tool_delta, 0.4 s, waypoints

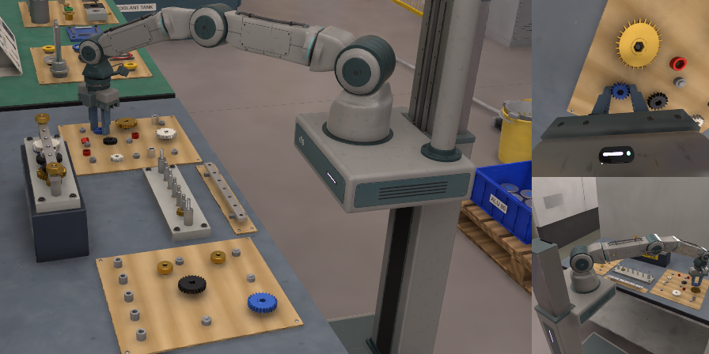R -409 856 1908, -1 100 1, 81 1 -58, 34. Base. Camera 870, 2 46 89, 100 -5 0

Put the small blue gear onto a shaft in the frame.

R500500466500500500466 B500500500
